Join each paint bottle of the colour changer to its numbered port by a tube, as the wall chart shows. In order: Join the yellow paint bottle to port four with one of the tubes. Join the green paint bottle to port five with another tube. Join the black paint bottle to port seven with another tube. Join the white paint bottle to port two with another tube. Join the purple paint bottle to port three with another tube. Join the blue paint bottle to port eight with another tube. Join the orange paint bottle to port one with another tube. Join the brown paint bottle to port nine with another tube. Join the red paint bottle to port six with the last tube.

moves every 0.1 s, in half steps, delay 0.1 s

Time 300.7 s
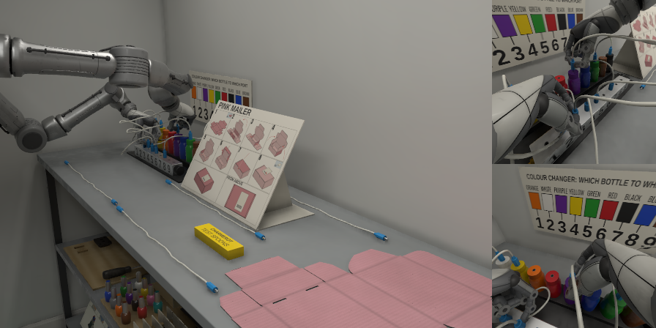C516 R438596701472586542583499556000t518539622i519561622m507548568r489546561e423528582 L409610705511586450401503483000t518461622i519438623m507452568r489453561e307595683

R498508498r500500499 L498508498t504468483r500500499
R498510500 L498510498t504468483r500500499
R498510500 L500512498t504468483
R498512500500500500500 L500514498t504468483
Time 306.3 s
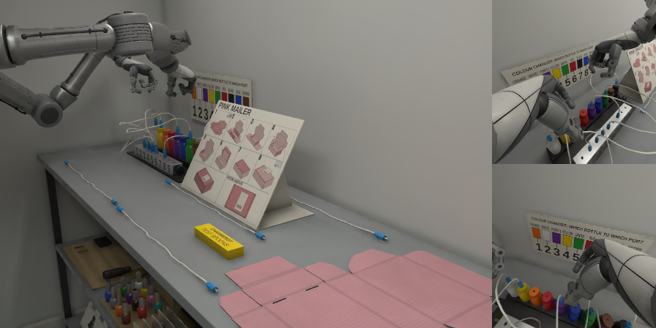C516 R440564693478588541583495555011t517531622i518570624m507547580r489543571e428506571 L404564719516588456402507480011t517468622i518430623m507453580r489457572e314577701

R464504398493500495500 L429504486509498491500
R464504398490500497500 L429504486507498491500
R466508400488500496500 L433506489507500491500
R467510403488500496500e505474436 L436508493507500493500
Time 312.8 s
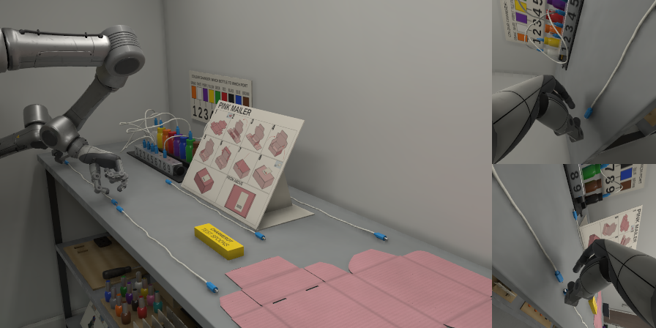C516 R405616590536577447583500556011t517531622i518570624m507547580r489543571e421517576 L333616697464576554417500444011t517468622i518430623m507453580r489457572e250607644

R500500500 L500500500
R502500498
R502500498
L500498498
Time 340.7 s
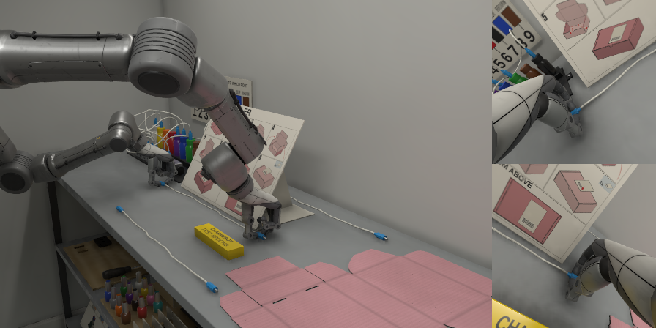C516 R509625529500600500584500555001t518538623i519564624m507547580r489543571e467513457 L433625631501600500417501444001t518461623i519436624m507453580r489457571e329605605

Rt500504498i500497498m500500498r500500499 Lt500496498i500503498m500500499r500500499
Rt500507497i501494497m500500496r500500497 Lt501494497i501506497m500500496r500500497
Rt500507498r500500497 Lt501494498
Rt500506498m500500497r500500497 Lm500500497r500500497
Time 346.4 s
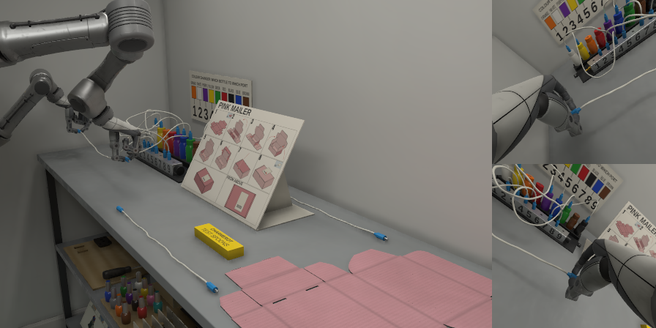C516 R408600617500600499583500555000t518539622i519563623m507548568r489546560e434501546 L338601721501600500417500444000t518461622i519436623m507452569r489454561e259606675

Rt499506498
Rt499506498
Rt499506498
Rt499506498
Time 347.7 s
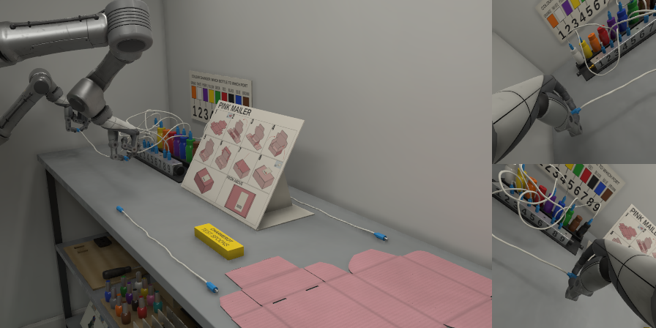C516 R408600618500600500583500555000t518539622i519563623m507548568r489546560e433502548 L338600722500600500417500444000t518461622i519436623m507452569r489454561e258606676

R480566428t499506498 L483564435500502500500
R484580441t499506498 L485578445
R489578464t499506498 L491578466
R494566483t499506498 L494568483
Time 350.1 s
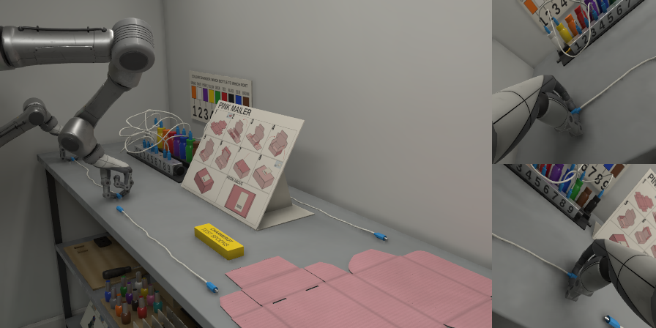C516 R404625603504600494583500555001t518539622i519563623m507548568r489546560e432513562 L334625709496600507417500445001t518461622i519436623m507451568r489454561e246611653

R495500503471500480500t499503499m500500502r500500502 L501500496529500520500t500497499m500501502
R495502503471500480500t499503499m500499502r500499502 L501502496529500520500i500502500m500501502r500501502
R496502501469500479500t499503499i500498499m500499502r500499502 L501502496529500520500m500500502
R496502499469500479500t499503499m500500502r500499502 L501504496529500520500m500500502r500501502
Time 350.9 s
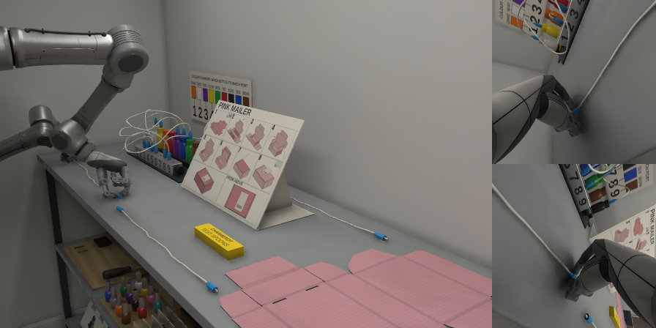C516 R405625603531583454583499555001t518538622i519563623m507548572r489545564e420518591 L334625709469583547417500445001t518461622i519436623m507452572r489455564e250612652

R498504500469500479500t499502500 L501506496529500520500m500500501r500500501
R496504499471500480500t499502500 L499506496529500520500t500498499
R496504499471500480500t499502500 L499504496529500520500
R498504500470500482500t499502500 L501504496529500520500
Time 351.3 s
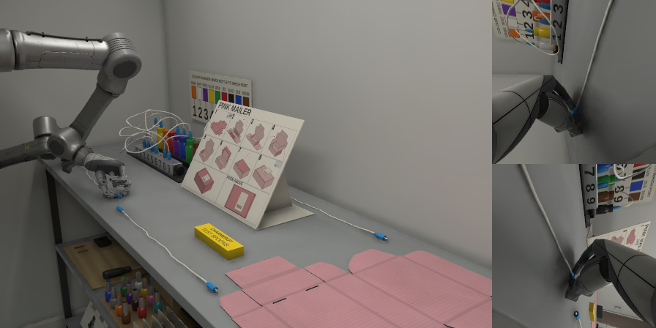C516 R405625603542565437583499555001t518538622i519563623m507547573r489545565e412524601 L334625710458565563417500445001t518461622i519436624m507452573r489455565e251612652

R498504500470500482500t499502499r500500501 L501504496529500520500
R498506500478500485500t499503499 L500506498520500515500e506500513
R498510498t499503499m500500501 L498510498
R498510498t499503500 L498510500
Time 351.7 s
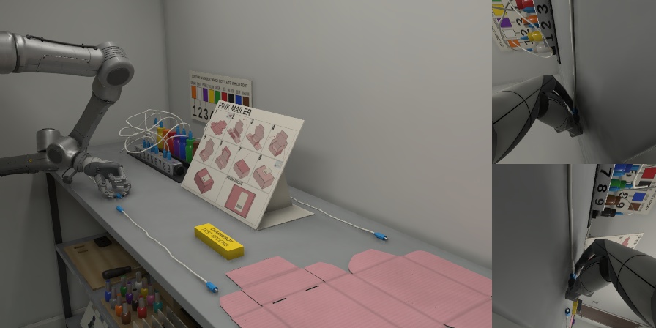C516 R405625603548551428583499555001t518538622i519563623m507547573r489545565e406529607 L334625710453551572417501445001t518461622i519436623m507452573r489455565e252612654

Rt499503500
Rt499502500
Rt500503500i500498500
Rt500503499 Lt500497500i501503499m500500501
Rt501510497i502491497 Lt501491498i502509496r500500501
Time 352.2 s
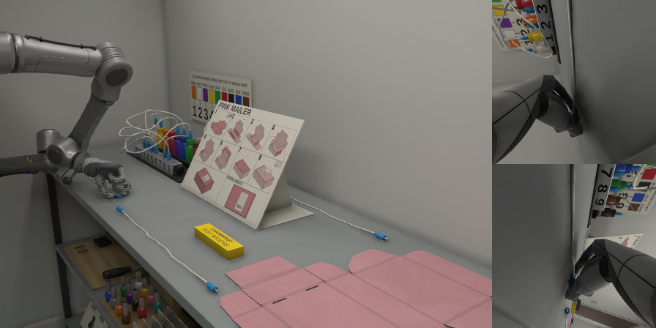C516 R405625603548551428583499555001t518538622i519564623m507547573r489545565e406529607 L334625710453551572417501445001t518461622i519436623m507452573r489455565e252612654

Rt502517493i503484492m500500499r500500499 Lt501484494i503516492m500500499r500500499
Rt502523490i504480488m500500497r500500497 Lt502479491i504520488m500500497r500499498
Rt502521491i504482490 Lt502480492i504518490m500500497r500499497
R500500498t502521491m500500497r500501497 L498500500t502481492m500500497r500499497
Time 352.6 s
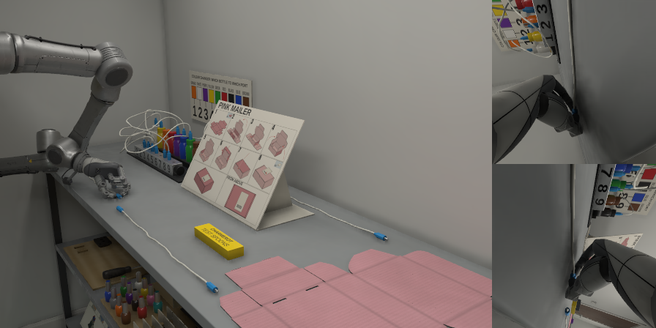C516 R405625603548551428583499555000t518539622i519562622m507547571r489545563e406529607 L334625710453551572417500445000t518461622i519438622m507452571r489454563e253612654

R500486498t502521491m500501498 L498486500t501481492m500499498
R500466498t502520492m500501498r500501498 L498468500t501481492i503516491m500499498r500499498
R497452495t502516494i503486493m500501498 L496452497t501485494i503513493
R497462495t501511496i502491496m500501498r500501498 L497460495t500491497i501508497m500499498
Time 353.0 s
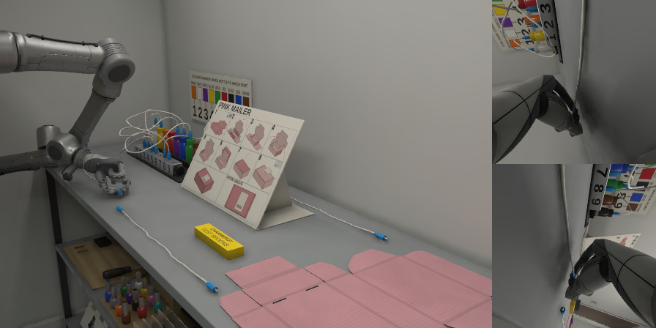C516 R405619603548551428583500555000t518540622i519562623m507548568r489546560e407523607 L334619710453551572416500445000t518460622i520437623m507451568r489453560e253612654

Rt500507498i501494498 Lt500493498i500506498
R500496498t500506498 Lt500493498
Rt500506498i500494497r500500501 Lt500493498
Ri501495497 L500498498502500500500t500494498i501506497m500501501
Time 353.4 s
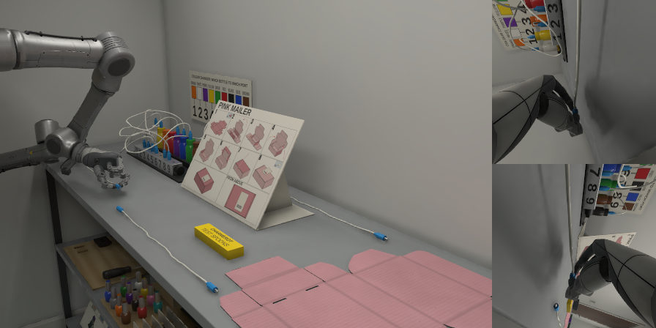C516 R405617603548551428583500555001t518539622i519563623m507549567r489547559e407522607 L333617710452551572417500445001t518460622i519437623m507451567r489453560e254612655

Rt500505498 Lt500494498i501505497
Ri501495498 Lt500495498
Rt500506498i501494498 Lt500495498i501505498
Rt501507498m500499501 Lt500495498i501506498
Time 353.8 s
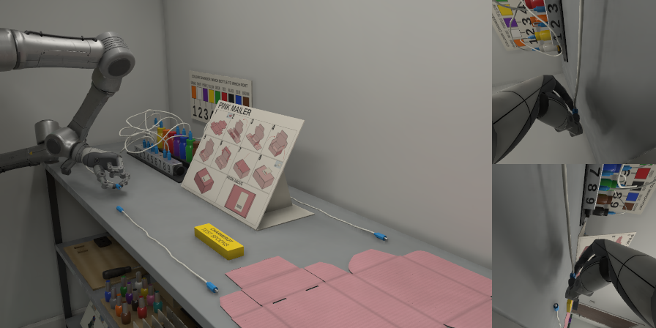C516 R405617603548551428583500555001t518539622i519563623m507549567r489547560e407522607 L333617710452551572417500445000t518461622i519436623m507452568r489453560e254612655

Rt500507498i501493497 Lt500493498i501507497
L498498498t500493498
Lt500493498
R500484500506502503500t500506498 L500484498497498495500t500493498
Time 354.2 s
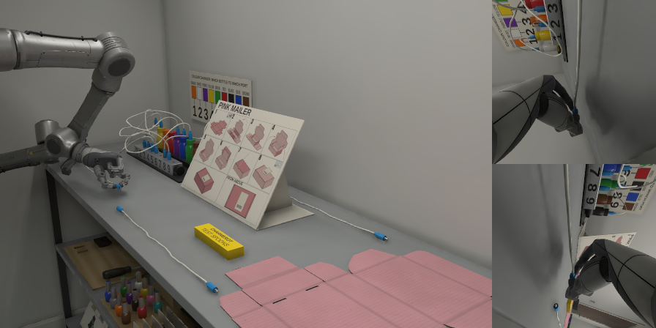C516 R405617603548551428583500555000t518539622i519563623m507548568r489547560e407522607 L333617710452551572417500445000t518460622i519437623m507452568r489453560e254612655

R501446508517502508500i501494498e518432486 L504446501488498484500t500494498e523502507
R502418514526504514500t500506498e515388482 L508418499482500473500t500494498i501506498e533502509
R499418518528504514500i501494497e515390476 L508418497484502468500t500493497i501507497e528502504
R497430522525504512500t501508497i502492496e517416466 L506430497491502464500t500491497i502509496e514502500
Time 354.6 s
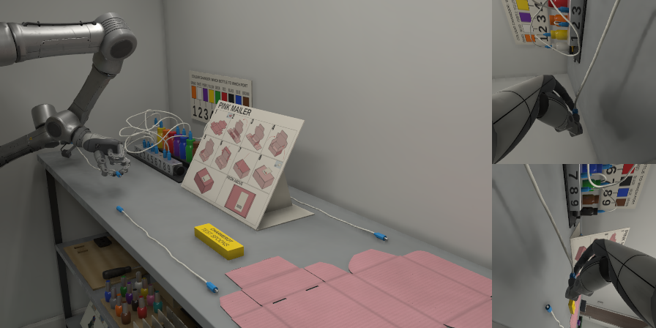C516 R405604606542565437585498553000t518539622i519563623m507548568r489547560e410503603 L335604710462565566417508444000t518460622i519437623m507452568r489453560e259612655

R497438522523504511500t501509497 L508440497495504463500t500492497i502508496
R497442522521504511500t501510496i502491495 L508446497497504461500t500495498i501506497
R495444522521504511500t501509497i501491496 L506448497499504462500t500495498
R495446522521504509500t500505498i500495498 L506450497499504464500t500493498i501507497
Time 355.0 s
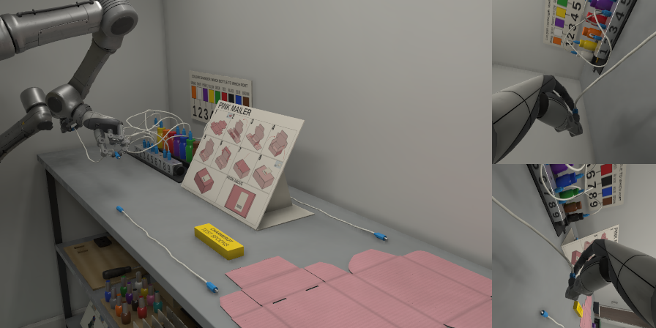C516 R404592612534578447586496551000t518539622i519563623m507548568r489547560e414490595 L338593710484575564421529446000t518461622i519437623m507452568r489453560e258613654

R497448524521504509500t500506498i500494498 L508452497499506464500t500493498
R498450528521504511500 L510454499497506461500t500493498
R501450538523504511500 L516454500495506463500t500491497i501508497
R503452551525504512500 L524454501493506463500t500492497i501507497
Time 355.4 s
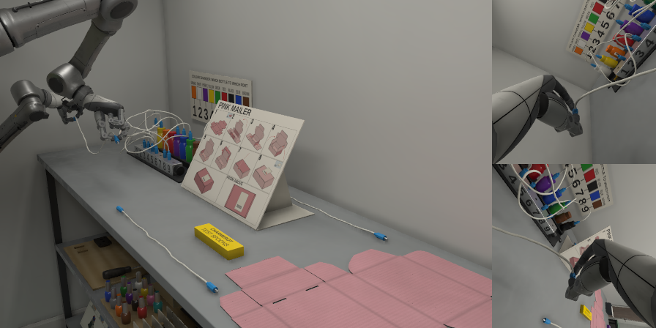C516 R403582619527587459588495548000t518539622i519563623m507548568r489547560e416480587 L342583710507578562429548448000t518461622i519437623m507452568r489453560e257613652

R509454566526504514500 L534456503489506464500t500494498i501506497e527502508
R513456579528504514500t500506498i501494497e517496464 L540460506486506468500t500493498i501507497e538500515
R516460589528504514500t501508497i502493496e518508474 L545464508484506471500t500494498i501505497e547498523
R519468596528502514500t501509497i502491496 L551468509483508475500t500494498i501505498e545494537
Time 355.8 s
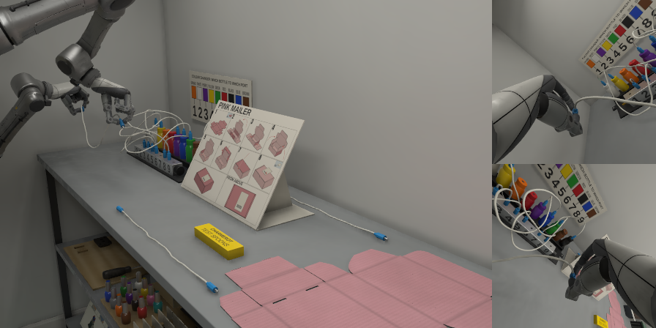C516 R405573636517596476590495544000t518539622i519563623m507548568r489547560e418478580 L351575711529580553440558445000t518461622i519437623m507452568r489453560e265613655

R521474598527502512500t501510496i502490495 L553472509481508479500t500494498e545490543
R521478598527504510500t501513495i502488494 L553478509480508483500t500494498i501506498e544486549
R520484600525504510500t501514494i502486493 L551482511480508487500t500492497i502508496e546486543
R522488600523502511500t501515494 L553484511481508489500t500491497i502509496e554488534
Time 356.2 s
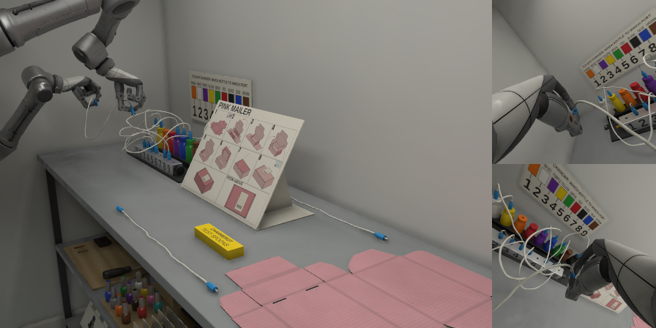C516 R409569658508599493591495540000t518540622i519562623m507548568r489547560e419481582 L363571713541582539443557440000t518461622i519437623m507452568r489453560e275611664

R524490600523502509500t501515494 L555486512481508491500t500490496i502510495e557486526
R525494598523502509500t501515494 L555490510481508493500t500491497i501509496e555484524
R525496596523502509500t501514495 L555492510478508495500t500490496i501510495
R523496596523502509500t501514495 L553494509478508495500t500488496i501511495
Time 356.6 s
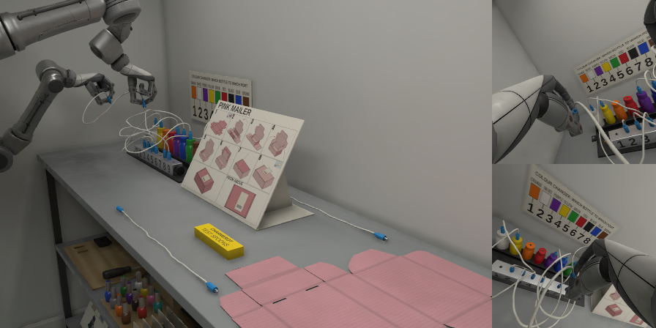C516 R414567681501600508592496538000t518540622i519562623m507548568r489547560e417488589 L375569715547585523442550435000t518460622i519437623m507452568r489453560e286608669

R523500594523502509500t501514495i502487494 L553498509478508495500t500486495i502512494
R523504594523502507500t501514495i502488494 L551502509478508495500t500486495
R522508590523504507500t501513495 L551508509478506497500t500487495e534482519
R520512588523504509500t501512495i502489494 L549516511478506499500t500488495e517480535
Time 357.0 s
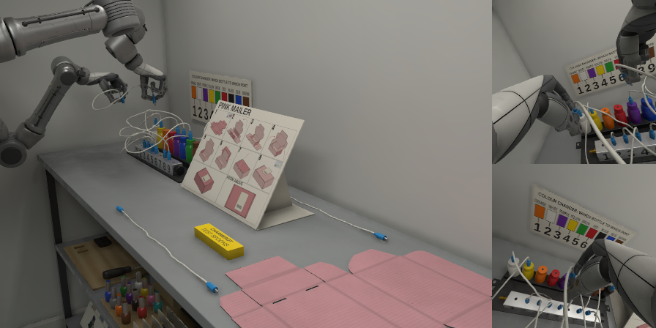C516 R419567702494597522593497536000t518540622i519563623m507548568r489547560e414496598 L387570717550586507440540431000t518460622i519437623m507452568r489453560e295604673

R521520584523502509500t501511496i502489495 L547526511476506499500t500489496i502511495e509482534
R518530575523502507500t501511496i502490495 L543538510476506501500t500489496
R516540561521504507500t501511496i502489495 L537554509473504504500t500489496
R510550542519504507500t501511496 L527566506475504507500t500489496
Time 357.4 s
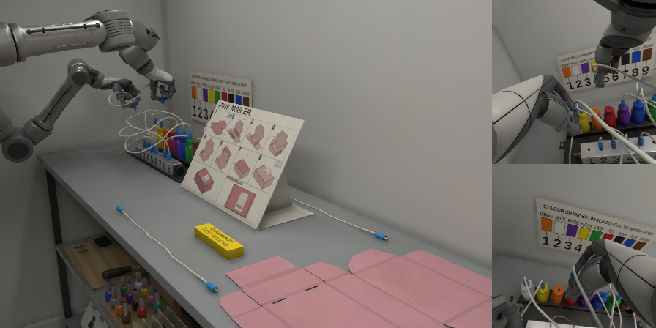C516 R423571717489593534594499534000t518540622i519563623m507548568r489547560e410505604 L396577719549587491437528428000t518460622i519437623m507452568r489453560e297601677

R505554521516502504500t501512495 L514572502479502507500t500489496i502510495
R501556504514502504500t501512496 L504574501483500508500t500489496
R497556495510502503500t501511496i502490496 L500576500484500510500t500490496
R497554494510502503500t501509497i502493497 L500574500484500510500t499493497i501507497
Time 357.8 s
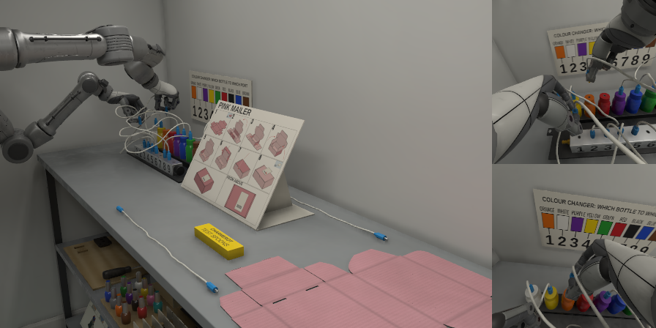C516 R424584722485589544595500532000t518540622i519563623m507548568r489547560e408517607 L399595719543587475434511426000t518460622i519437623m507452568r489453560e297603675

R499552496510500503500t501505498i501496498 L500574500484500510500t501491497i502508497
R499546496508500503500i500496498 L500564500487500508500t501491497
R499524496m500500501r500499501 L498534498t501492497i501507497
Ri501494498 Lt500493497
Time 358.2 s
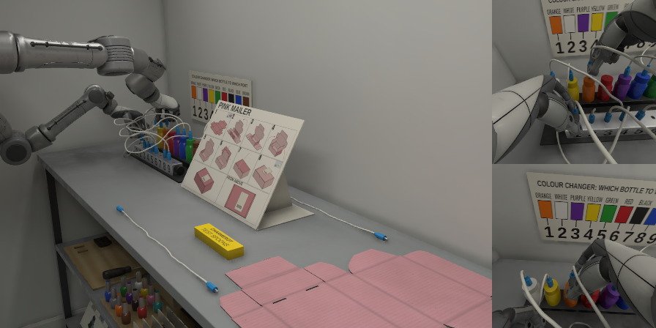C516 R424593722484586548595500532000t518539622i519564623m507548568r489547561e408523606 L399608719538586466434500425000t518460622i520437623m507452568r489453560e296603673

Rt500506498 Lt500495498i500505498
hold
Rm500500499 L500498498t501494498
hold
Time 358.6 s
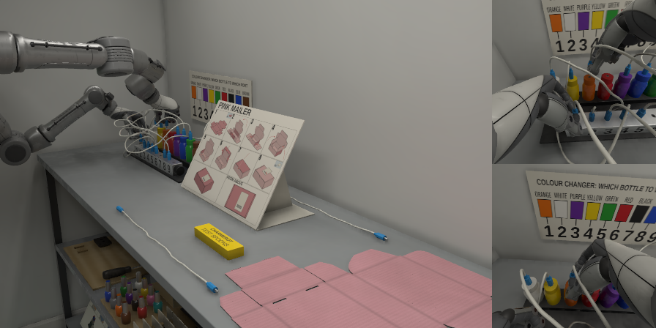C516 R424593722484586548595500532000t518539622i519563624m507548569r489546561e408523606 L398608719538586467434500425000t518461622i519437623m507452568r489453560e296604673

R501498496
hold
R499496494t500505498i500495498m500500501 L501496496
hold
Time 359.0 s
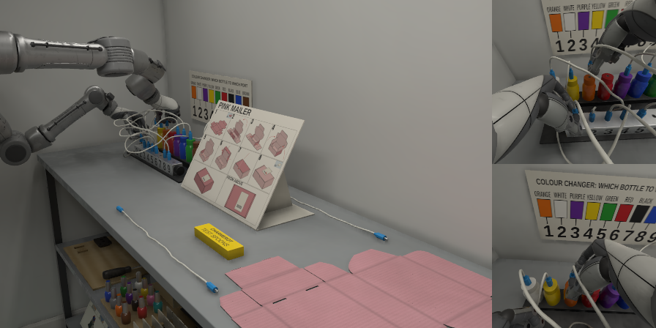C516 R424593722484586548595500532000t518539622i519563624m507548568r489546561e408523606 L399608719538586467434501425000t518461622i519437623m507452568r489453560e296604673

L500498498
Rm500500501
hold
hold
hold
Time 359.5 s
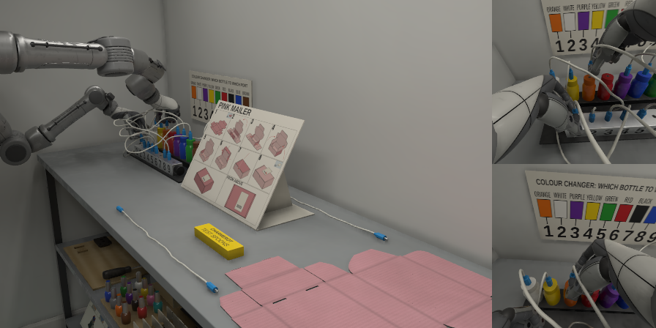C516 R424593722484586548595500532000t518539622i519563624m507548569r489546561e408523606 L399608719538586467434501425000t518461622i519437623m507452568r489453560e296603673

hold
R497498495504500501500 L499500496496500497500
R495500495506500501500 L499502496492500497500
R497504495 L498506498e495498507
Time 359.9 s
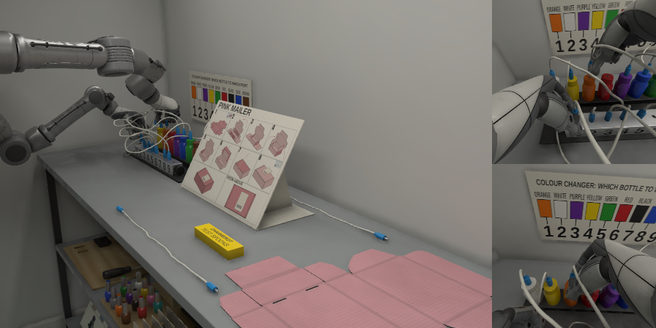C516 R424593722484585550595500532000t518539622i519563624m507548569r489546561e408523605 L399608719539585465434500425000t518461622i519437623m507452568r489453560e296604673

R499508496 L498508498e490498513
R499510496 L498510498498498500500e491498507
R499510496 L499510496e498500502
R499506496 L499506496500500500500t501493498i501506497e502500500
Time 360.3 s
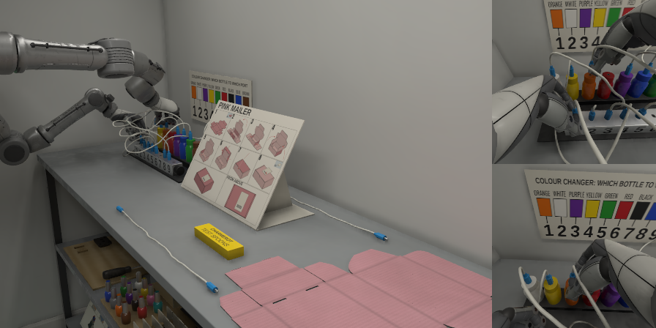C516 R424595722483585550595500532000t518539622i519563624m507548569r489546561e408524606 L399610719540584464434498425000t518460622i519437623m507452568r489453560e294604674

Rt500507498i501494497m500500499 Lt501491498i501508497
Rt501509497i502492496 Lt501489497i502510496
Rt501511497i502490496r500500499 L500504498t501487495i502512495
Rt501513496i502488495 Lt501487495i502513494
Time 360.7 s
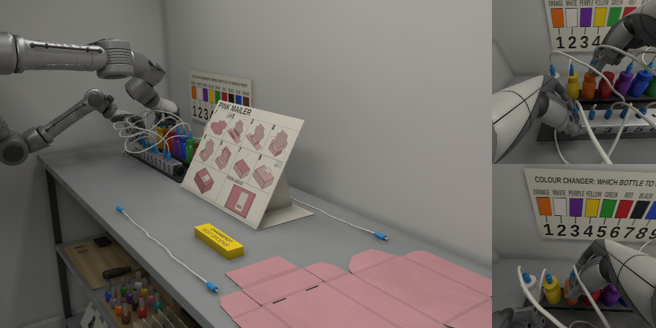C516 R424595722484585550595499532000t518539622i519563623m507548569r489546561e408524606 L398610719540584464434499425000t518460622i519437623m507452568r489453560e294604674

Rt501515495i502486494m500500499r500501499 Lt501487495
Rt501516494i502485493 Lt501487495
Rt501514495i502487494 Lt501487496i502512495
Rt502516494i503486493r500500501 Lt502484494i503514493
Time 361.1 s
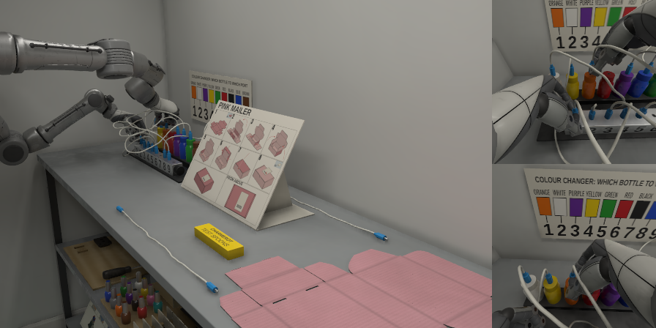C516 R424595722484585550595499532000t518540622i519562623m507548568r489547560e408524606 L398610719540584464434499425000t518460622i519437623m507452568r489453560e294604674

R498504498t503525488i505477486m500500501r500499501 L501504496t503475488i505523486m500500501r500501501
Rt504531483i506472481 L501506496t504469483i506528481
R500506498t504531483 L500508498t504469483
R500508498t504531483i506472480m500500499 L500510498t504469483m500500499r500499499
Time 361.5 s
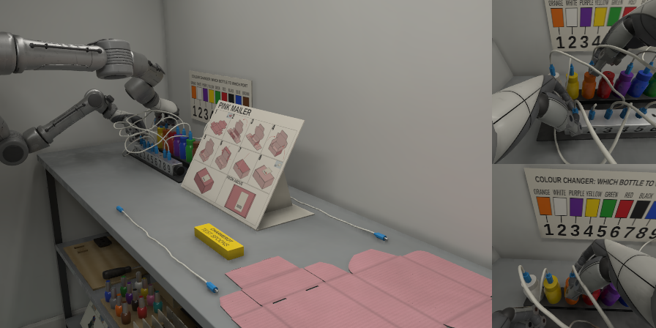C516 R424595722484585550595499532000t518540622i519562623m507548569r489546561e408524606 L398610719540584464434499425000t518460622i519437623m507452569r489454561e294604674

R500510498t504531483r500501499 L501512496t504469483
R500512498t504531483 L501512496t504469483
R500514498t504532483i506472481 L500514498t504469483
R500514498t504532483 L500516498t504469483
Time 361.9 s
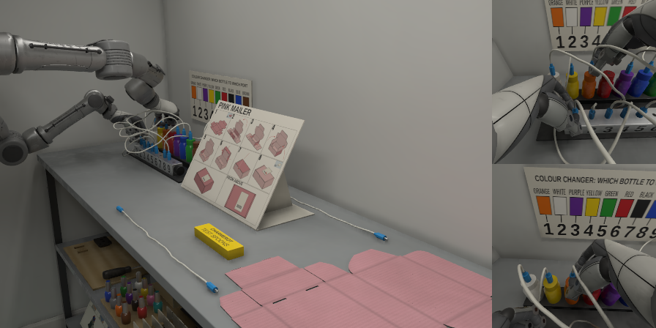C516 R424596722484585551595499532000t518540622i519562623m507548568r489547560e408525606 L398611719540584464434499425000t518460622i519437623m507452568r489453560e293604674

R500516498t504532484 L501518496t504469483
R500518498t504531483 L501518496t504469484
R500518500t504531483 L503520496t504469484
R500520500t504531484 Lt504469484
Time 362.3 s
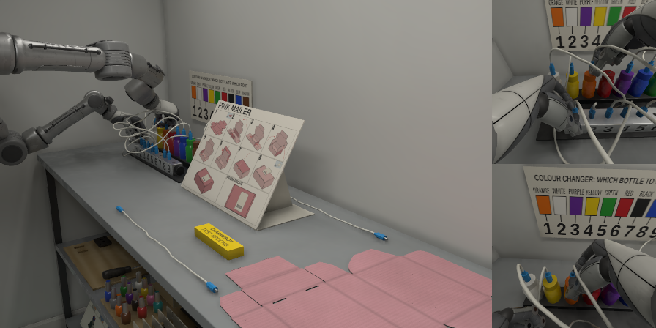C516 R424597722484585551595499532000t518540622i519562623m507548568r489547560e407526606 L398612719540584464434499425000t518460622i519437623m507452568r489453560e293604674

Rt504531484 L500516498t504469484
R498510498t504531484 Lt504469484
R498506498t504531484 L501508496t504469484
R500500498t504531484 L501502496t504469484
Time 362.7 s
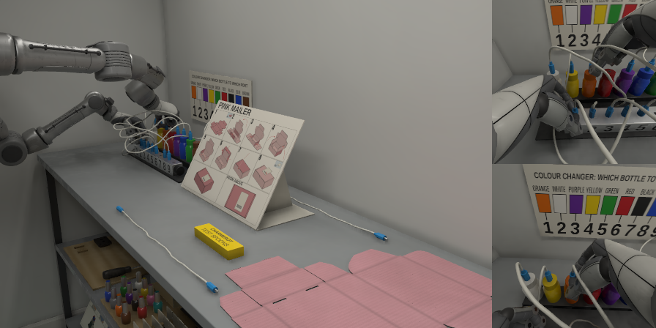C516 R424598722483585551595499532000t518540622i519562623m507548568r489547560e407526606 L398612719540584464434499425000t518460622i519437623m507452568r489453560e293604674

R498496498t504531484 L501498496t504469484
R498494498t504531484 L501496496t504469484
Rt504531483 Lt504469483
Rt504532483 Lt504469483
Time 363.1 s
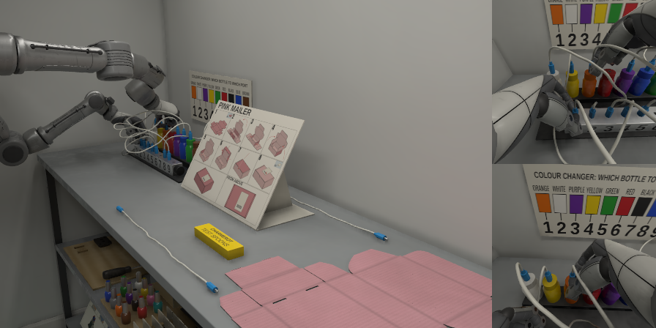C516 R424597722483585550595500532000t518540622i519562623m507548568r489547560e408525606 L398612719539584464434498425000t518460622i519438623m507452568r489453560e293604674

Rt504532483 Lt504469483
Rt504532483 Lt504469483
Rt504531484 Lt504470484
Rt502523488i504479487m500500503r500499502 Lt502478489i504521487m500500503r500501503
Rt500506496i501495496m499499506r500497507 Lt500494497i501506497m500501506r500503507
Rt499494499i499506500m499501509r500498506 Lt499507500i499494500m500501511r500502506
Rt498492500i498508501m500500507r500498508 Lt499509500i499492501m500501508r500502507
